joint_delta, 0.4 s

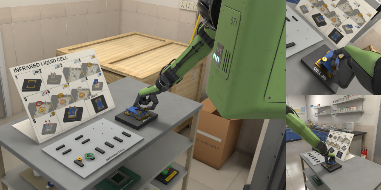R joints -47 62 55 15 86, 154 -676 47, 0 0 -100, 86 -51 0, 0, tips 10 37 106, 26 56 108, 6 45 69, -10 41 62. Torso joints 895. Base. Camera 320 457 658, -12 -90 -42, -99 10 7

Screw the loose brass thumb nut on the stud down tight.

R501499500499499500t509504497i495496497m500500499r500500500 B500500500
